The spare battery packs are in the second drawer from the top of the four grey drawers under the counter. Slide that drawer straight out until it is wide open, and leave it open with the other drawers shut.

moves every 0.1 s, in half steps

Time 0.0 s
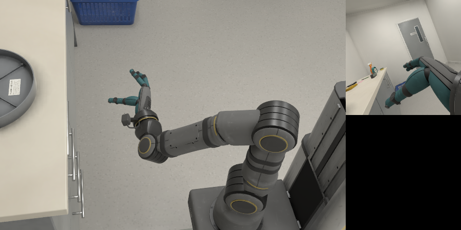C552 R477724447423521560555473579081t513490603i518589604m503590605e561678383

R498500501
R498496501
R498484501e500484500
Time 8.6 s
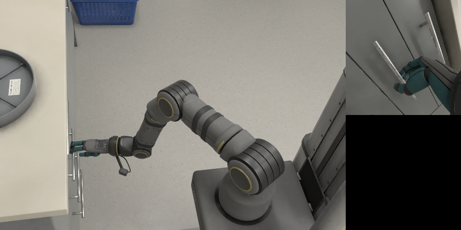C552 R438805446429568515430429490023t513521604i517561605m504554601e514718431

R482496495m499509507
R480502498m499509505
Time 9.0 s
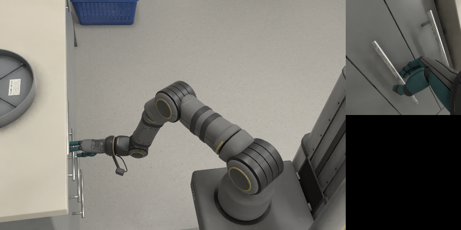C552 R435805445429569515430429489031t513518604i517560605m503563607e513719431

R494506500
hold
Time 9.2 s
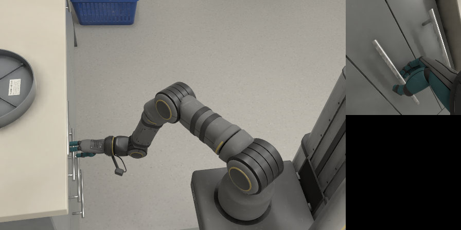C552 R434806445429569515430429489030t513518604i517560605m503561605e513719430

hold
hold
Rt500503500i500498500m500497500
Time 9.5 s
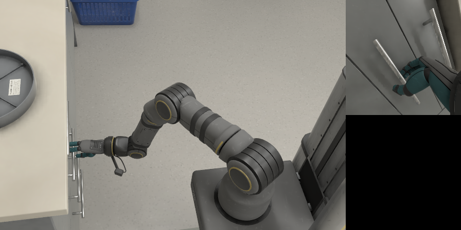C552 R434806445429569515430429489030t513518604i517560605m503561605e513720430

R498500501t500505500i500495500m500495500
R496500501
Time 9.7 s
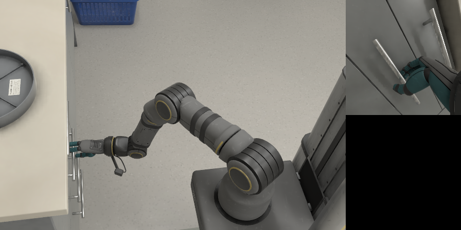C552 R434806445429569515430429489024t513521604i517557605m503558605e513720430

R496502499t500504500i500495500m500495500
R496502499t500504500i500495500m500495500
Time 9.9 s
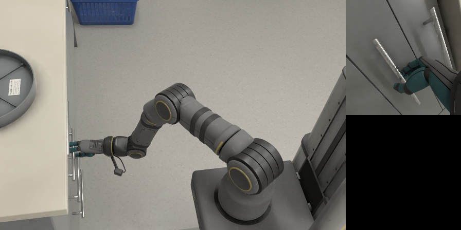C552 R434806445429569515430429489019t513523604i517555605m503555605e512720430

Rt500504500i500495500m500495500
R496502501t500504500i500495500m500495500
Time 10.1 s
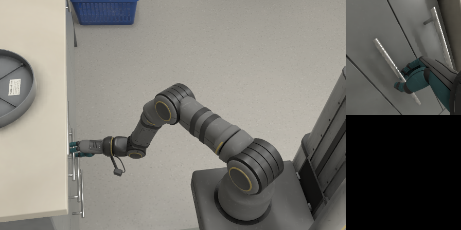C552 R434806445429569515430429489013t513526604i517552605m503552605e512720430

Rt500504500i500495500m500495500
R496502499t499504500i500495500m500495500
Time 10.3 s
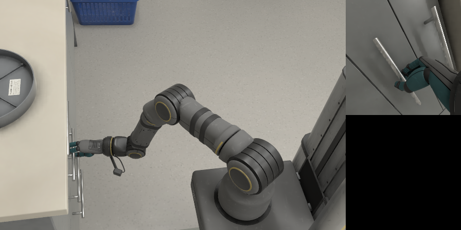C552 R433806446429569515430429489008t513528604i517549605m503549605e512720430

Rt499504500i500495500m500495500
Rt500504500i500494500m500495500
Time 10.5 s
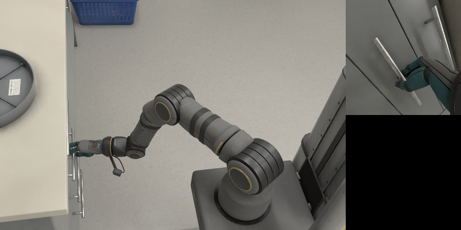C552 R433807445429569515430430489003t513530605i517546606m503546605e512721430

Rt500505500i500495500m500495500
Rt500505500
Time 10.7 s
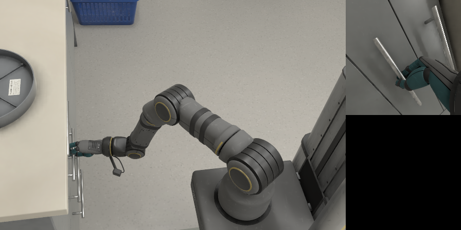C552 R433806445429569515430429489000t513532605i518545606m503544606e512721430

Rt501507497i500492497m501498498
Rt503523489i498481491m501493495
Rt505535478i497473484m501489493
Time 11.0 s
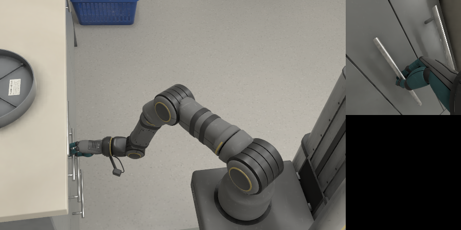C552 R433807445429569515430430489000t513534604i518543605m504542604e512721430

Rt506537475i496473483m501488493
R506498500
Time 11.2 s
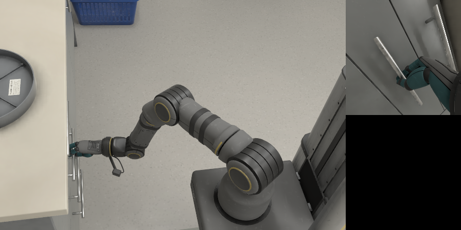C552 R433807445429569515430430489000t513536603i518541605m504540603e512721430

R518496503
R529496505
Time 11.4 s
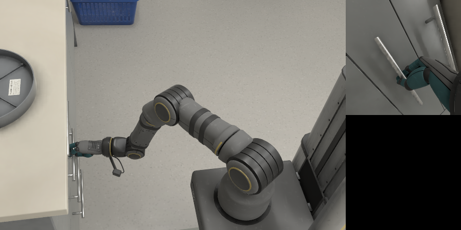C552 R433807445429569514430430489000t513536603i518541605m503540603e512721430

R546494506502500499500
R566494510
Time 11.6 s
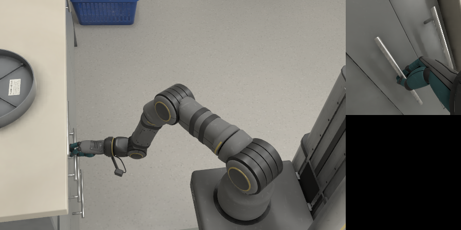C552 R435807446429569515430430489000t513537603i518542605m503540604e513720431

R587494514501500497500t506533477i496473483
R602494515
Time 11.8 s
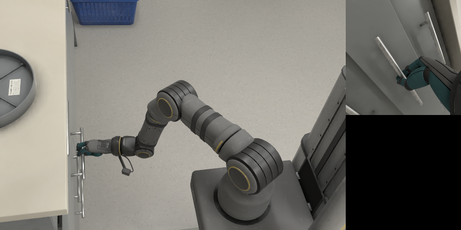C552 R442807447429569515429430489000t513537603i518542605m503540603e515718432

R615494517501500497500e540474531
R628494519501500497500e544472532
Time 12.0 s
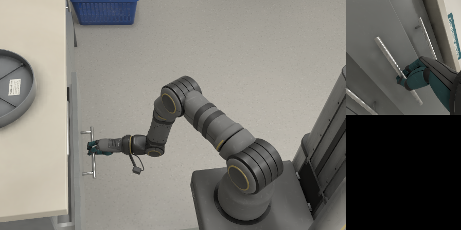C552 R451807448430570515429431489000t513536603i518542605m503540603e517716435

R637494521501500497500e548476533
R640492522501500497500
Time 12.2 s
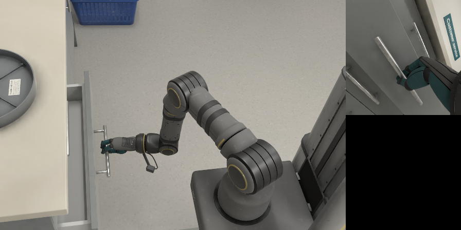C552 R462807450431570515428431489000t513536603i518542605m503540603e521715437

R640492522501500497500
R640492522501500497500
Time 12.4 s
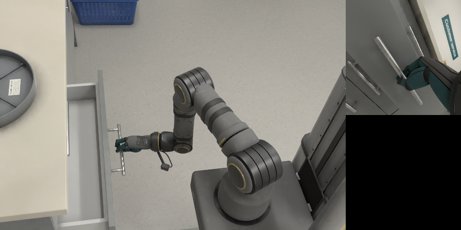C552 R474807452431571515427432489000t513536603i518541605m503540603e525714440

R640492522501500497500
R640492522501500497500t507534477m501492495
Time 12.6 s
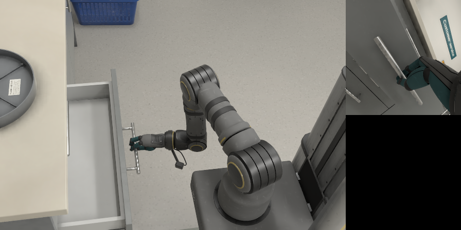C552 R485807454432572516427433489000t513536603i518541605m503540603e529714442

R640492522501500496500
R640492522
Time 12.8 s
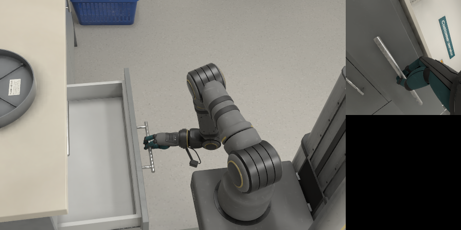C552 R497807456433572516426434489000t513536603i518541605m503540603e534714444

R641492521501498497500
R641492521501498497500e574510522
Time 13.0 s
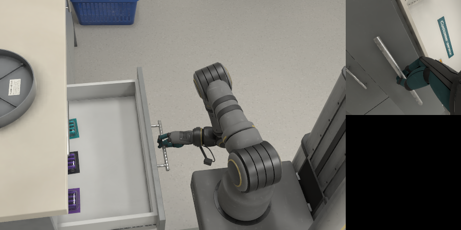C552 R508807458433573515426434489000t513536603i518541605m504540603e538715446

R641492520501500497500e591506521
R639492520503500495500e602498517
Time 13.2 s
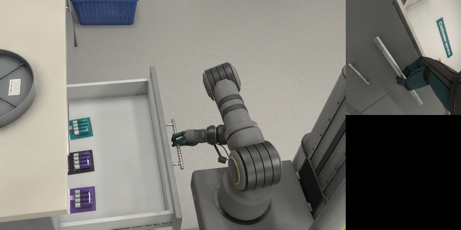C552 R520807459434573515425435488000t513536603i518541605m504540603e545717448

R635492520e604496510
R623492517e600496503
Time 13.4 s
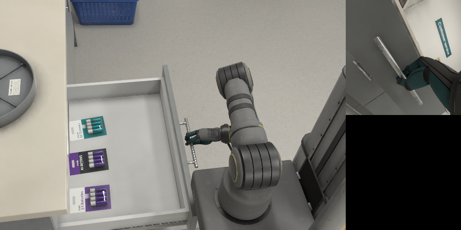C552 R531807461435574516424436488000t513536603i518541605m504540603e554717449

R606492514501500497500e580502499
R588492512e562502497
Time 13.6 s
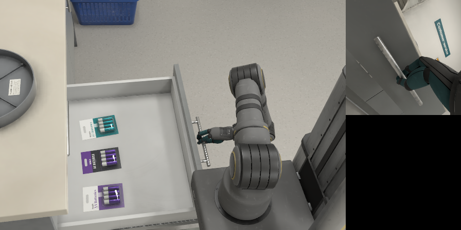C552 R541807463435574516424436488000t513536603i518541605m504540603e562717449

R568492508e549498495
R548492505501500497500e541496495
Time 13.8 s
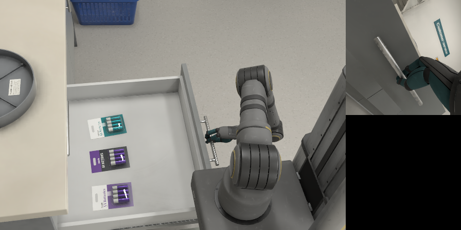C552 R547807464435575516424437488000t513536603i518541605m504540603e566718448

R532492502e528490495
hold
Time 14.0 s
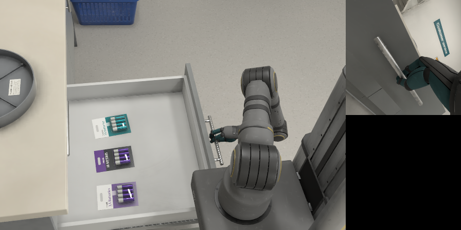C552 R550807464436575516423437488000t513536603i518541605m504540603e569718448

hold
hold
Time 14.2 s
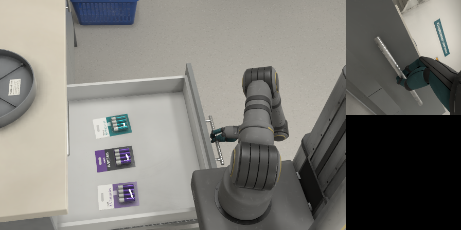C552 R550807464436575516423437488000t513536603i518541605m504540603e570718448

R508490499t505527484i497479488m501494497
R510488499t501510496i499492497m500498499
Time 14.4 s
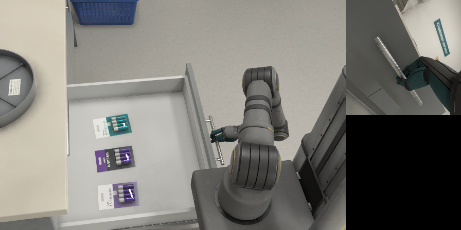C552 R550807464436575516423437488000t513536603i518542605m505540604e570718448

Rt500499500i500501500m500501500
R511486496
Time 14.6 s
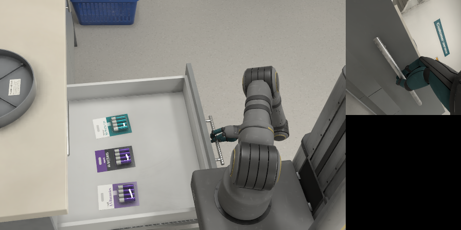C552 R551807464436575516423437488000t513533604i519544606m504542605e570718448

R516482497t500499499i499500499m500501499
R518478496t500499499i500500499m500500498
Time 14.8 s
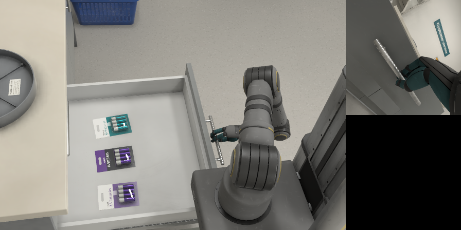C552 R551806464436575516423437488003t513531604i518546606m504547606e570717448

R525468494t500496499i500505499m499504498e518476496
R535458493t500490500i500512498m499510498e531464492
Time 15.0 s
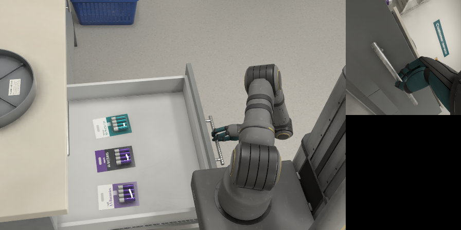C552 R554803463436575516423437488009t513528603i519550606m504549605e571715448

R543450490t500483500i500517498m499516498e534456489
R542448488i499517499m500516500e534456487
